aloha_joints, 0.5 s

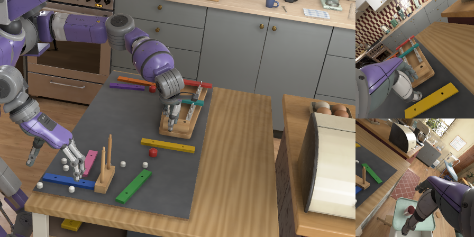R joints 21 70 46 120 78 -98 15, 388 -433 1097, 0 0 -100, 100 0 0, 96, tips 15 -12 123, 21 106 124, 4 106 125, -13 107 122. L joints 124 6 -111 60 84 -106 141, 592 101 960, 0 1 -100, 2 -100 -1, 36, tips 14 -21 125, 24 -72 126, 7 -73 126, -10 -40 66. Torso joints 420. Base. Camera 723 -1346 1767, -7 88 -48, 98 14 12
[2.171, 0.099, -1.934, 1.044, 1.465, -1.857, 2.462, 0.38, 0.014, -0.021, 0.125, 0.024, -0.072, 0.126, 0.007, -0.073, 0.126, -0.010, -0.040, 0.066, 0.365, 1.218, 0.806, 2.090, 1.358, -1.716, 0.254, 1.00, 0.015, -0.012, 0.123, 0.021, 0.106, 0.124, 0.004, 0.106, 0.125, -0.013, 0.107, 0.122, 0.420, 0.000, 0.000, 0.000]

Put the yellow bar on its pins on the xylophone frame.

[2.094, -0.008, -1.941, 0.926, 1.446, -1.828, 2.474, 0.38, 0.015, -0.021, 0.125, 0.024, -0.073, 0.126, 0.007, -0.073, 0.126, -0.010, -0.040, 0.066, 0.365, 1.217, 0.807, 2.089, 1.358, -1.716, 0.253, 1.00, 0.015, -0.012, 0.123, 0.021, 0.106, 0.124, 0.004, 0.106, 0.125, -0.013, 0.107, 0.122, 0.420, 0.000, 0.000, 0.000]
